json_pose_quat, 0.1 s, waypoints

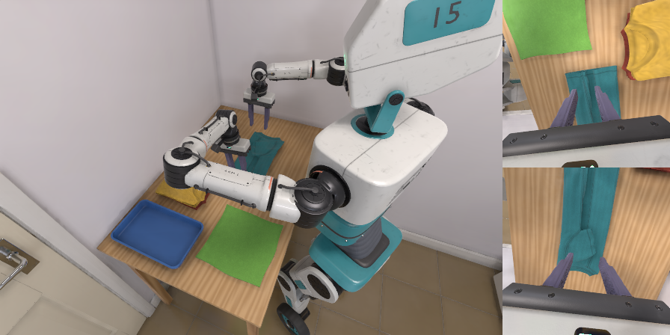R 583 -78 941, 0 0 -100, 89 45 0, 60. L 441 153 897, -12 -7 -99, 88 45 -14, 40. Base. Camera -119 544 1662, 52 -43 -74, -64 -77 -1
{"right": {"position": [0.583, -0.078, 0.941], "rotation": [0.002, 0.524, 0.852, -0.001], "gripper": 0.060}, "left": {"position": [0.441, 0.153, 0.897], "rotation": [0.034, -0.519, -0.852, 0.060], "gripper": 0.040}, "base": [0.000, 0.000, 0.000]}

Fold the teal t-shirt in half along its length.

{"right": {"position": [0.584, -0.070, 0.942], "rotation": [0.001, 0.517, 0.856, -0.001]}, "left": {"position": [0.438, 0.159, 0.898], "rotation": [0.034, -0.517, -0.853, 0.059]}}
